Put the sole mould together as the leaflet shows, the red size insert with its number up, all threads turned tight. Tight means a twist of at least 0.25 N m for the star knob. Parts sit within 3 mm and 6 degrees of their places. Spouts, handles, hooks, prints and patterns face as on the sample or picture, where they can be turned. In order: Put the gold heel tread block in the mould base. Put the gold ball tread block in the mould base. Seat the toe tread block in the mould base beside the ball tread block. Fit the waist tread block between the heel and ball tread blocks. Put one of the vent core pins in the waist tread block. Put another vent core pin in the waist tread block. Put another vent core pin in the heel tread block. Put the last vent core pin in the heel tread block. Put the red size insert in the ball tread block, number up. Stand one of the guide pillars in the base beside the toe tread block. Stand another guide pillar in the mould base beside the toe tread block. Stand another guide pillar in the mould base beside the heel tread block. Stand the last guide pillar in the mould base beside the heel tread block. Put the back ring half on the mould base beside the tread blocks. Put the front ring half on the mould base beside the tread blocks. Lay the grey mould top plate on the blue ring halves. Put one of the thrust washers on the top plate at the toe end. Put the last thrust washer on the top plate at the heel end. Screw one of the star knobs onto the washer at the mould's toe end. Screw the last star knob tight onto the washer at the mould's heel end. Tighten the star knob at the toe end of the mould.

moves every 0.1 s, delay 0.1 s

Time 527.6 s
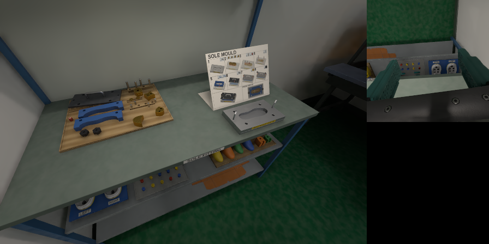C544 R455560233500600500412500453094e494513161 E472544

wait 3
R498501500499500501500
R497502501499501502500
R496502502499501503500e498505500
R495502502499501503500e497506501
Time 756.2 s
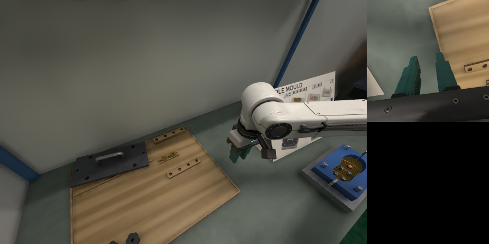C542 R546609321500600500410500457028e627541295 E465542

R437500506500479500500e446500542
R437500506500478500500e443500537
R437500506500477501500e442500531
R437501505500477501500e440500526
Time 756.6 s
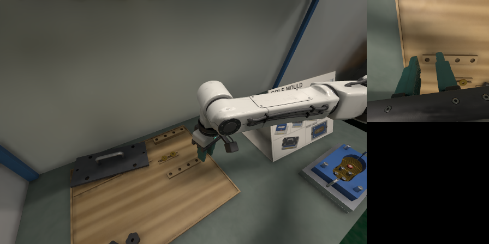C542 R518609324500600499428500430028e603542313 E465542

R437501505501478500500e438498522
R436500505501478500500
R436499506500477501500
R437500506500477501500
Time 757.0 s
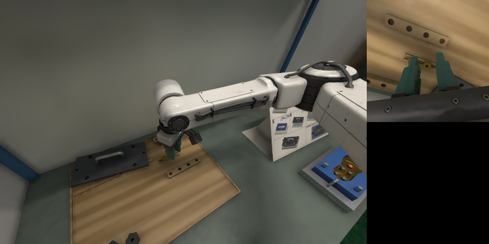C542 R491609326501600500456500410028e576541323 E465542

R437501506501477501500e438498502
R437501505501477501500e437496498
R437500506500477500500
R438500506500477500500
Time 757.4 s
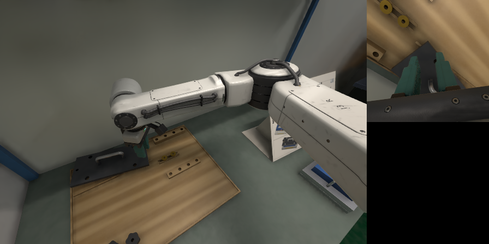C542 R463609328500600500489500401028e549540324 E465542

R440499506501477501500
R449500506501480501500
R460500505501484501500e458499482
R474500503501490501500e471498487
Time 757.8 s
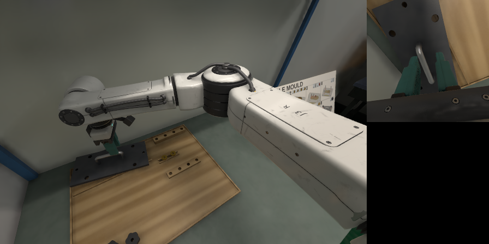C542 R438609330500600499522499403028e522541317 E465542

R485500502500495500500e482498491
R494501502500498500500
hold
hold
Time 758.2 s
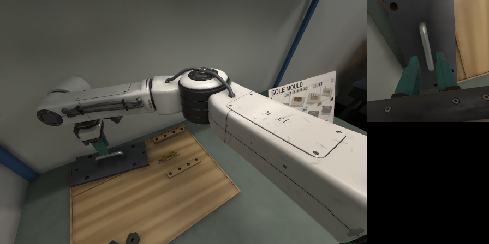C542 R430609331500600499532499405028e513540313 E465542

hold
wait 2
R501500501
hold
hold
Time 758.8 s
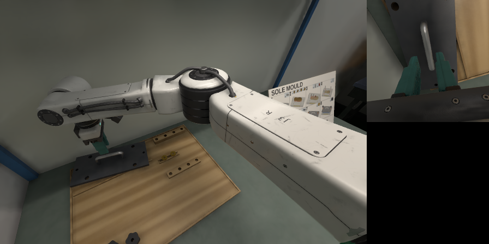C542 R430609331500600500532500405028e513540313 E465542

hold
R501508499
R501517498
R501521499
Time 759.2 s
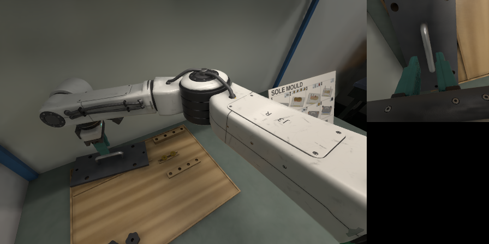C542 R430612331500600500532500405028e514541313 E465542

R501519499
R501516499
R500514499
R500508500
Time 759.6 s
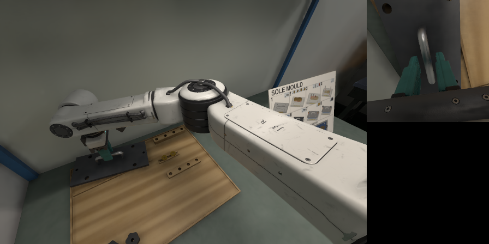C542 R431620331500600500532500405028e513546312 E465542

hold
hold
R500500500500500500472
hold
hold
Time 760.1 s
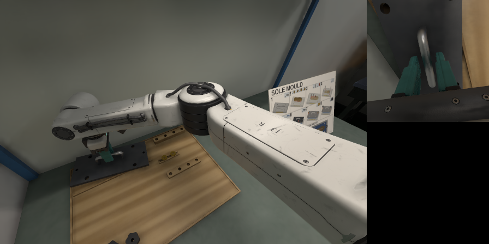C542 R430621331500600500532500405027e513547311 E465542

hold
hold
hold
R500498499
R501491499
